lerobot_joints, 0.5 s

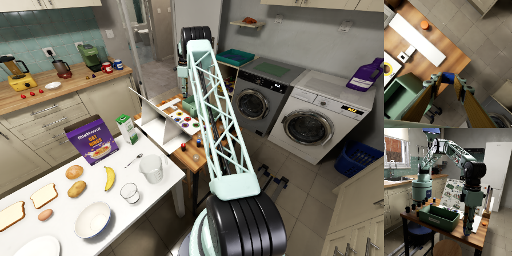R joints 35 65 49 0 65 -69, 898 -606 64, 0 -1 -100, 57 -82 1, 39. Torso joints 155. Base. Camera 39 152 729, 52 -51 -69, -70 -71 0
{"j1.pos": 34.9, "j2.pos": 65.2, "j3.pos": 49.0, "j4.pos": -0.2, "j5.pos": 65.5, "j6.pos": -69.3, "grip.pos": 22, "t1.pos": 154.8, "forward.pos": 0.0, "left.pos": 0.0, "turn_left.pos": 0.0}

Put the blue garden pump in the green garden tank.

{"j1.pos": 36.4, "j2.pos": 54.5, "j3.pos": 63.5, "j4.pos": -0.1, "j5.pos": 62.0, "j6.pos": -83.7, "grip.pos": 19, "t1.pos": 154.9, "forward.pos": 0.0, "left.pos": 0.0, "turn_left.pos": 0.0}
